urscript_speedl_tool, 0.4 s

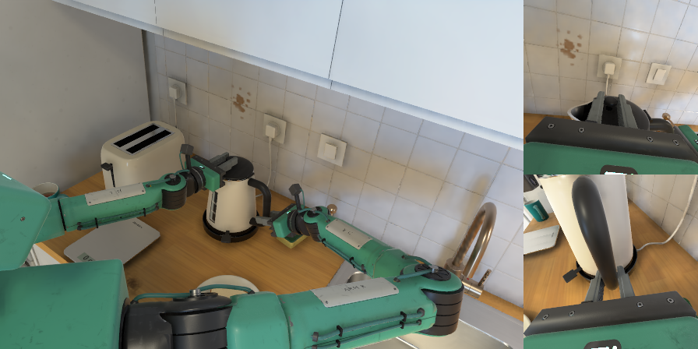R 63 779 870, -66 47 59, 66 -1 75, 23. L -46 628 939, 63 0 77, 77 1 -63, 23. Camera 1777, 4 58 81, 100 -7 0

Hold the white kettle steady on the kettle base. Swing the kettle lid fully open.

speedl(in_tool([-0.023, 0.003, -0.007, 0.00, 0.00, 0.00]), a=5) # right
rq_move(255) # right
speedl(in_tool([0.023, -0.017, -0.003, 0.00, 0.00, 0.00]), a=5) # left
rq_move(253) # left
